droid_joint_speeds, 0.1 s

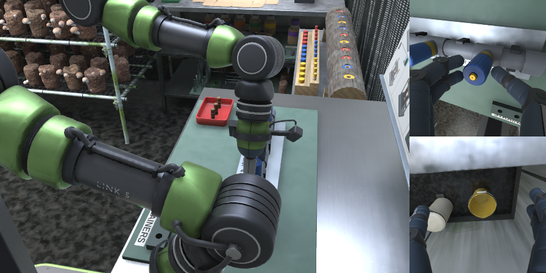R joints 5 45 32 -3 -116 -5, 625 -271 87, 0 0 -100, 100 0 0, 126, tips 0 -75 146, 12 74 147, -12 74 147. L joints -16 43 42 21 -80 101, 678 51 115, 1 32 -95, -4 -95 -32, 35, tips 0 27 145, 12 -26 147, -12 -26 147. Torso joints 829. Base. Camera 728 -549 617, -20 79 -58, 98 21 -4

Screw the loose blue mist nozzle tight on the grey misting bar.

[0.00, 0.00, 0.00, 0.00, 0.00, 0.00, 0.00, 0.000, 0.000, 0.000, 0.000, 0.000, 0.000, 0.000, 0.000, 0.000, 0.02, 0.03, -0.08, -0.40, 0.55, 1.71, 0.78, 0.000, -0.067, 0.007, 0.000, 0.051, 0.001, 0.000, 0.051, 0.001, 0.000, 0.000, 0.000, 0.00]
